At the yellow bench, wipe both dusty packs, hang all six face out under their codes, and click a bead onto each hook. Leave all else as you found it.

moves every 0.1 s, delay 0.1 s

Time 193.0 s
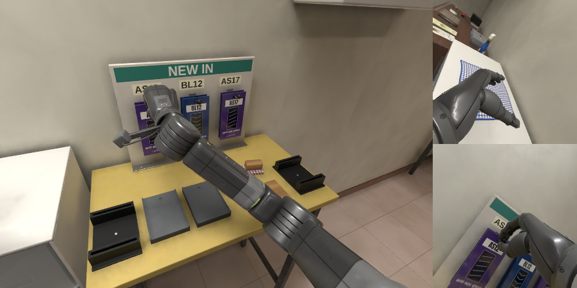C534 R459560390467557575477418552008t516534624i523554625m506560626r490540563l479539557e546595322 L372567323461518590592499540096t515512623i521395624m504394626r487393622l472395602e384597229 E476529

Rr500500497l501501498
Rl500500498
Rr500501497l500500498
hold
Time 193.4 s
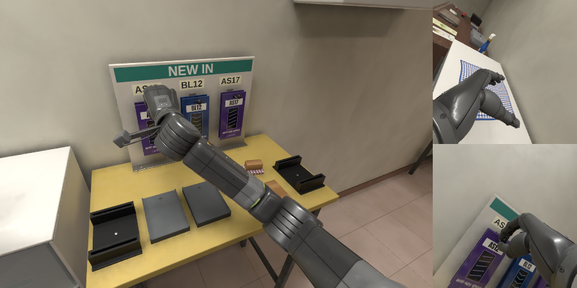C534 R459560390467557575477418552007t516534624i523554625m506560626r490540560l479540554e546595322 L372567323461518590592499540096t515512623i521395624m504394626r487393622l472395602e384597229 E476529

Rt499507498m500493497r500501498l500501498
hold
Rr500501498
hold
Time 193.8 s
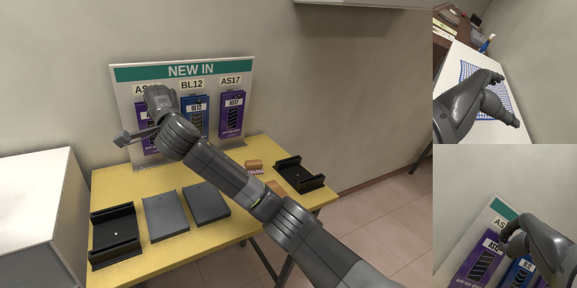C534 R459560390467557575477418552007t515534624i523553625m507559626r490541558l478541552e546595322 L372567323461518590592499540096t515512623i521395624m504394626r487393622l472395602e384597229 E476529

Ri500498499r500501499l500501499
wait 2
R502498498
hold
R502497498
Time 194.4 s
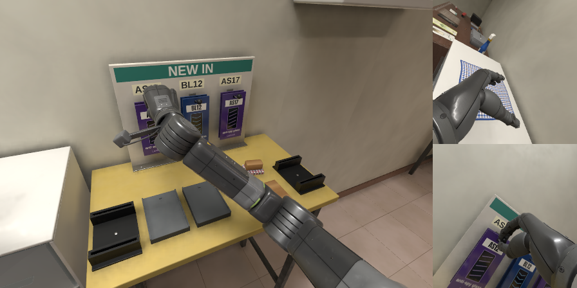C534 R459560390467557575477418552007t515534624i524553625m507559626r490542556l478542551e546595322 L372567323461518590592499540096t515512623i521395624m504394626r487393622l472395602e384597229 E476529

R502498498
hold
hold
Ri500499500m499492496r500501499
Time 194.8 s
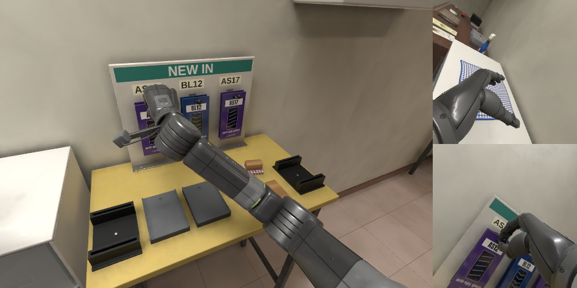C534 R459560389467557575477418552007t515534624i524553625m507559626r490542556l478542551e546595322 L372567323461518590592499540096t515512623i521395624m504394626r487393622l472395602e384597229 E476529

hold
hold
R502497497
R504495495
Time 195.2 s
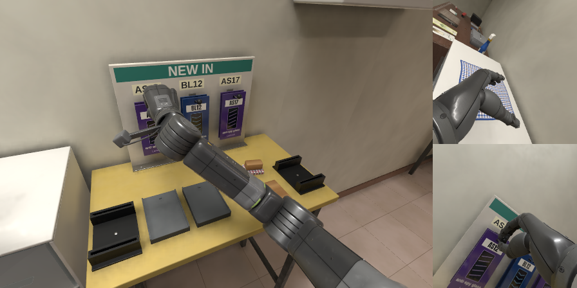C534 R459560389467557575477418552007t515534624i524553625m506559625r490543556l478542551e546595322 L372567323461518590592499540096t515512623i521395624m504394626r487393622l472395602e384597229 E476529

R505493493
R504493492t500509498
R503495494
R503496495t500510497
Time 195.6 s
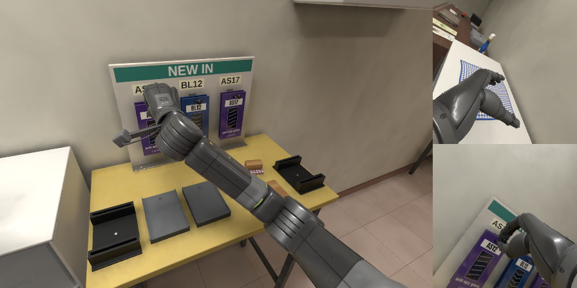C534 R460558387466557575477418552007t515534624i524553625m506559625r490543556l478542551e546594322 L372567323461518590592499540096t515512623i521395624m504394626r487393622l472395602e384597229 E476529

R503497497m499492496
hold
Ri499498499
Rt500510497m500491496
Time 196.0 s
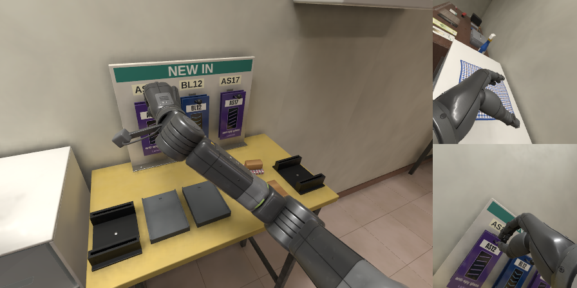C534 R461557386467557575477418552007t515534624i524553625m506559625r490543556l478542551e547594322 L372567323461518590592499540096t515512623i521395624m504394626r487393622l472395602e384597229 E476529

R500499500
R499502503t500511497
R498504506
R498505507
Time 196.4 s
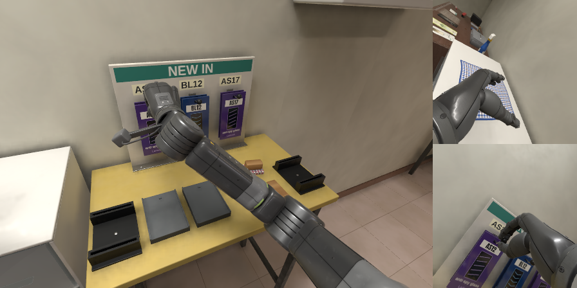C534 R460558386467557575477418552007t516534624i523553625m506559625r490543556l478542551e546594322 L372567323461518590592499540096t515512623i521395624m504394626r487393622l472395602e384597229 E476529

R498503505
R499503504
R499502503
R500501502
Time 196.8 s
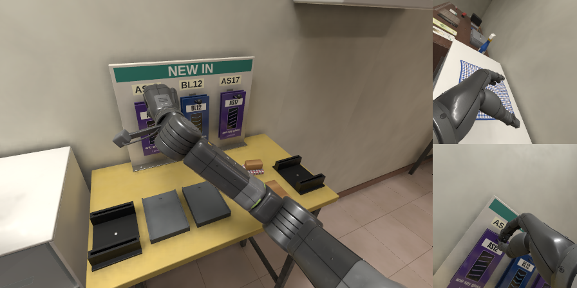C534 R459560389467557575477418552007t516534624i523553625m506559625r490543556l478542551e546595322 L372567323461518590592499540096t515512623i521395624m504394626r487393622l472395602e384597229 E476529

R501501502
R501500501
hold
hold
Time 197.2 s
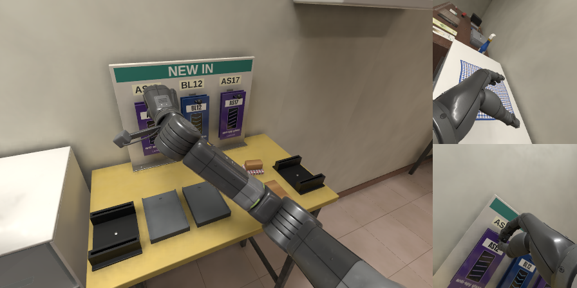C534 R459560390467557575477418552006t516535624i523553625m506559625r490543556l478542551e545595322 L372567323461518590592499540096t515512623i521395624m504394626r487393622l472395602e384597229 E476529

Rt499508498i500499500m500493497
Rt500503499m500497499
Rt500499500i500501500m500501500
Rt500499500m500501500
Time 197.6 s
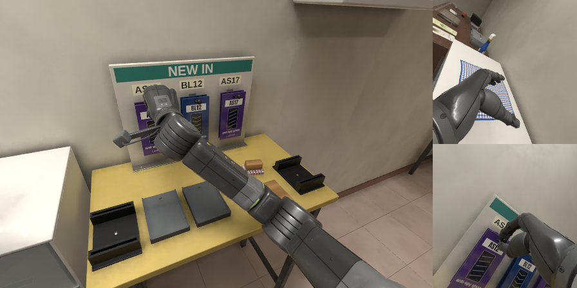C534 R459560390467557575477418552007t516534624i524553625m506559625r490543556l478542551e545595322 L372567323461518590592499540096t515512623i521395624m504394626r487393622l472395602e384597229 E476529

Rt500498500i500502500m500502500
Rt500498500i500503500m500502500
Rt500496500i500504500m500503500
Rt500498500i500504500
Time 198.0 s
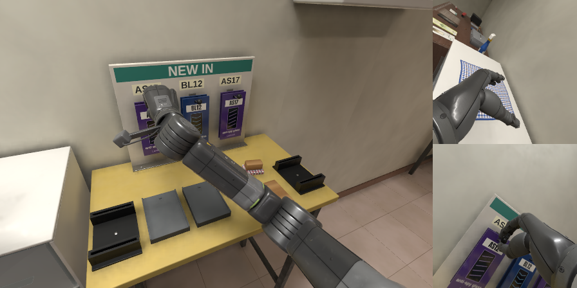C534 R459561390467557575477418553012t516532624i524556625m506562625r490543556l478542551e545595322 L372567323461518590592499540096t515512623i521395624m504394626r487393622l472395602e384597229 E476529

Ri500503500m500501500r500499501l500500501
Ri500504500r500498504l500498504
Ri500504501l500499503
Rt499500500r500499507l501498505
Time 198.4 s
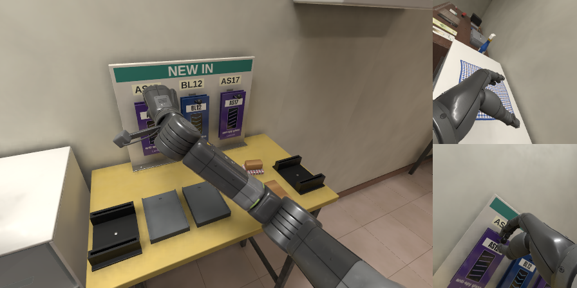C534 R459561390467557575477418552017t516530624i524560625m506564625r490542557l478541552e545595322 L372567323461518590592499540096t515512623i521395624m504394626r487393622l472395602e384597229 E476529

R502498498r500499505l501500503
R503496496r500499504l500500503
R505494493r500500502l500500502
R507493491r500500502e506497502
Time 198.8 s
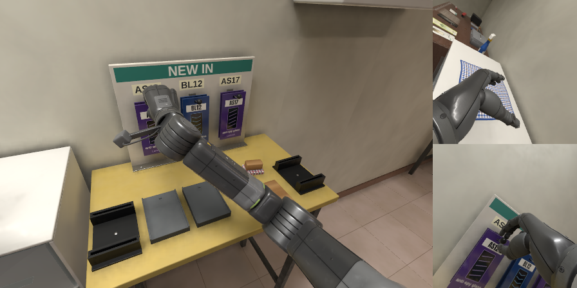C534 R459560389467557575477418552019t515530624i524563626m506564625r490540564l478540557e546595322 L372567323461518590592499540096t515512623i521395624m504394626r487393622l472395602e384597229 E476529

R507493490
R506494494l501500501
R503497497
hold
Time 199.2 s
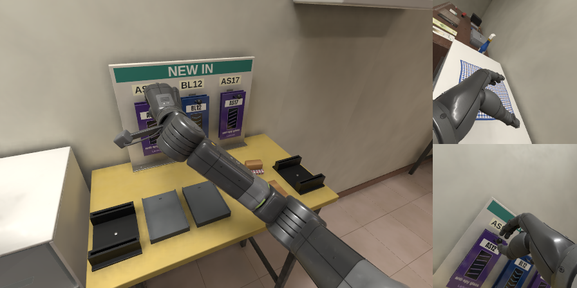C534 R461558386466557575477418552019t515530624i524563626m506564625r490540566l478540558e548594322 L372567323461518590592499540096t515512623i521395624m504394626r487393622l472395602e384597229 E476529

Rl500499501
Rt500503500i500496500m500497500
Rt500505500i500494500m500495500
Ri500493500m500495500
Rt500504500i500493500m500495500
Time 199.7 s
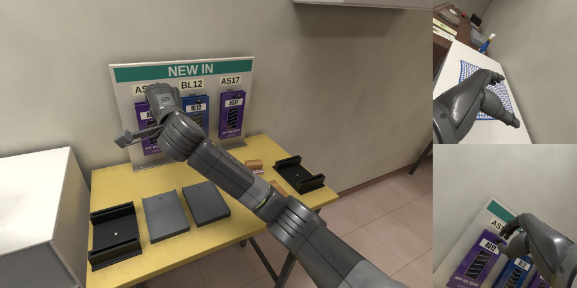C534 R461558386467557575477418552013t515532624i524560626m506561626r490540566l479539560e548594322 L372567323461518590592499540096t515512623i521395624m504394626r487393622l472395602e384597229 E476529

Rt500504500i500493500m500495500
Rt500504500i500494499m500495500
Rt500504500m500494500
Rt500505500
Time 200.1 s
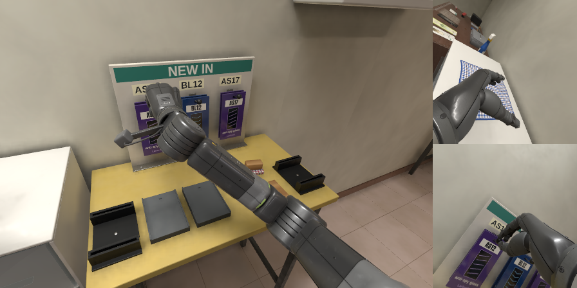C534 R461558386467557575477418552001t515537624i524552626m506555626r490540566l479539560e548594322 L372567323461518590592499540096t515512623i521395624m504394626r487393622l472395602e384597229 E476529

Rt500505500
Rt500503499i499499500m500498499
Rt501510496i498495498m500495497r500500498l500501498
R501499500r500500497l501500497
Rt500503499i500498499m500498499l501500497
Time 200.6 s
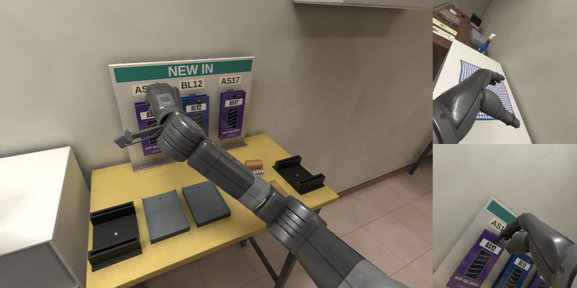C534 R461558386467557575477418552000t515541624i523550625m506550625r490540565l479539559e548594322 L372567323461518590592499540096t515512623i521395624m504394626r487393622l472395602e384597229 E476529

R500500501r500500497l501500497
R500501502
R499502503r500501498
R499502503l500501499
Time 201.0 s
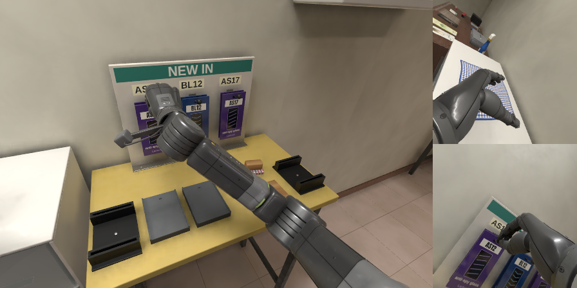C534 R461558387467557575477418552000t515541624i524550625m507550625r491540562l479539555e547594322 L372567323461518590592499540096t515512623i521395624m504394626r487393622l472395602e384597229 E476529

R499503503r499501499
R498506504t501507498i499495499m500497499r499501500
R498508506l500500501
R497510507r500500501
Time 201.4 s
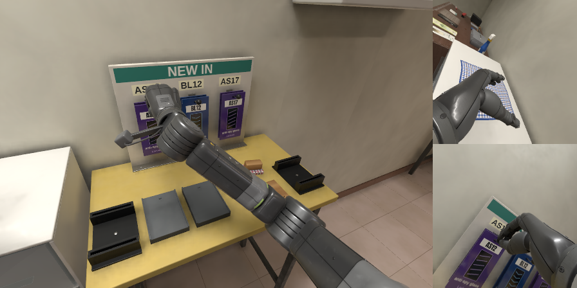C533 R460559388466557575477418552000t515541624i524550625m506549624r490541560l479540555e547595323 L372567323461518590592499540096t515512623i521395624m504394626r487393622l472395602e384597230 E476529

R496511508
R496513509
hold
R496513509
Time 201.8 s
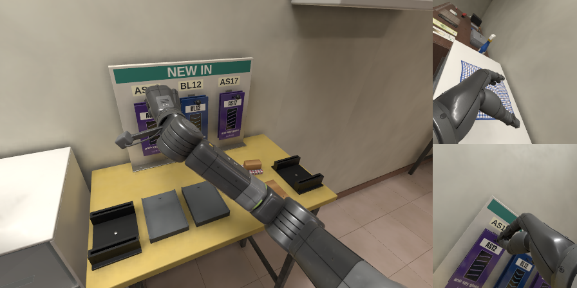C533 R459559390466556576477417551000t515541624i524549625m506548624r490541561l479540556e546595323 L372567324461517590592499540096t515512623i521395624m504394626r487393622l472395602e384597231 E476529

hold
hold
R498505503t500507498
R500499497t500501499i499502500m500504501r500500501l500500501
R500496495t500491500i500511501m500513501r500500502l500500502
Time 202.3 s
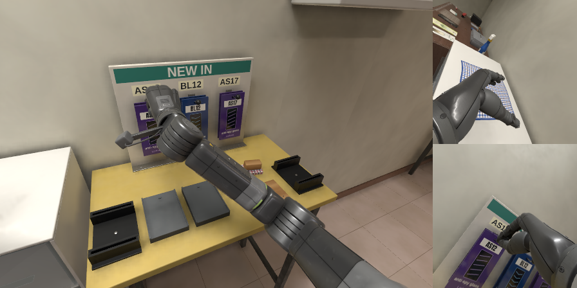C533 R460559389466556575477417551000t515541624i525549625m507549624r490541561l479540556e546595323 L372567324461517590592499540096t515512623i521395624m504394626r487393622l472395602e384597231 E476529

R500495495t500484500i500518500m500519501r500499504
R500496497t500485500i500518499m500520501l500500502
R501499500i500513499m500513501r500500502
R500502503m500504500r500500501
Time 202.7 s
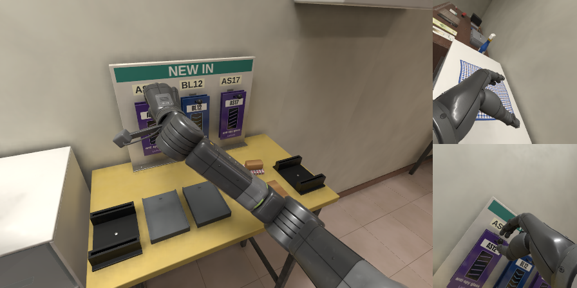C534 R460558387467557575477418552026t515526624i524566625m506568625r490540565l478540558e547595322 L372567323461518590592499540096t515512623i521395624m504394626r487393622l472395602e384597229 E476529

R499503505i500502500l500499501
R498504506
R499504505
R500502502l501500501
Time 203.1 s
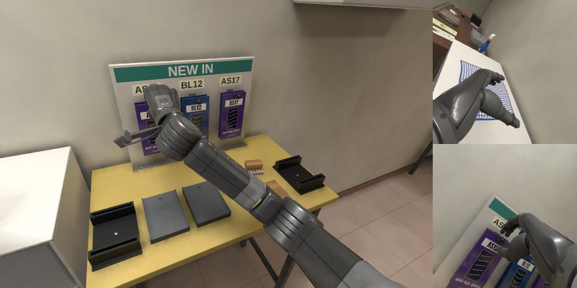C534 R459560389467557575477418552031t515524624i524570625m506570625r490540566l478539559e546595322 L372567323461518590592499540096t515512623i521395624m504394626r487393622l472395602e384597229 E476529

hold
hold
Rt500504500i500496500m500495500
hold
Ri500496500m500495500
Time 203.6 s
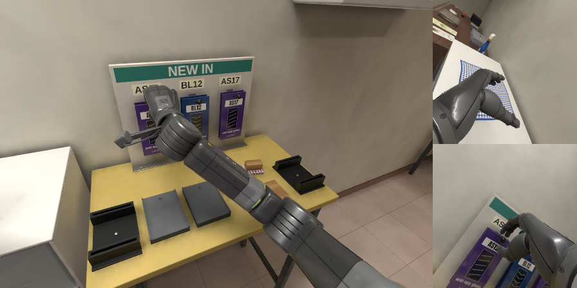C534 R459561390467557575477418552027t515526624i524568625m506567625r490540566l479539560e546595322 L372567323461518590592499540096t515512623i521395624m504394626r487393622l472395602e384597229 E476529

Rt500503500i500496500m500495500
Rt500503500i500496500m500495500
Rt500503500i500496500m500495500
Rt500503500i500496500m500495500
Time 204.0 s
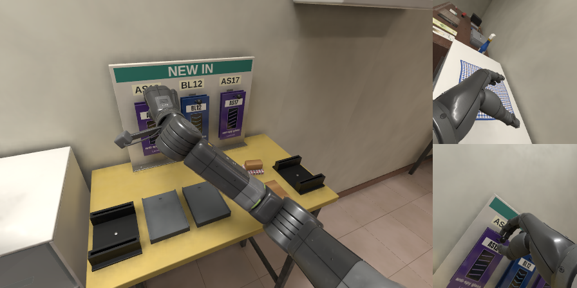C534 R459561390467557575477418552017t516530624i524563625m506562625r490540566l479539560e546595322 L372567323461518590592499540096t515512623i521395624m504394626r487393622l472395602e384597229 E476529

Rt499503500i500496500m499500500
Rt499503500i500496500m500501499
Rt500504500i500495500m500501499
Rt500504500i499500500
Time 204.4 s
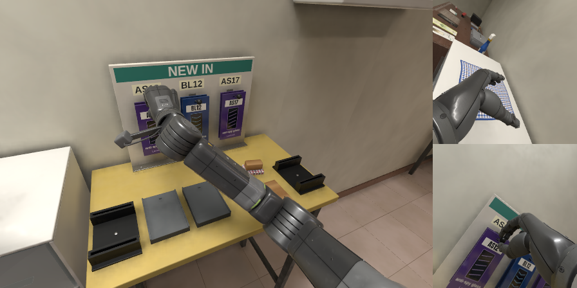C534 R459561390467557575477418552012t515533624i524559625m506561625r490540566l479539560e546595322 L372567323461518590592499540096t515512623i521395624m504394626r487393622l472395602e384597229 E476529

Rt501500500i499499500
R501499500t500504498i499497498m500497499r500500499l500500499
Rt501509497i499493498m500495498r500500497l500500497
Rt501512497i499493498m500494498
Rt501511497r500500497l501500497
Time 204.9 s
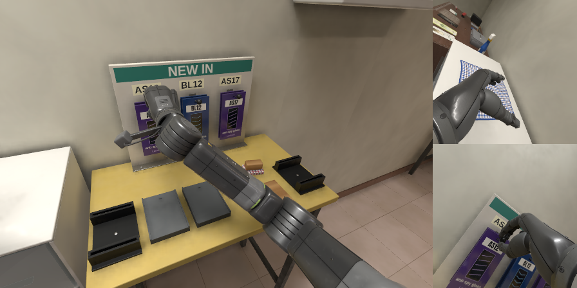C534 R459561390467557575477418552009t515535624i524558625m506561625r490540565l479539559e546595322 L372567323461518590592499540096t515512623i521395624m504394626r487393622l472395602e384597229 E476529

Rt500507498i499496499m500497499r500500497l501501498
Rr500500497l501501498
Rr500500497l500500498
Rr500500497l500500498
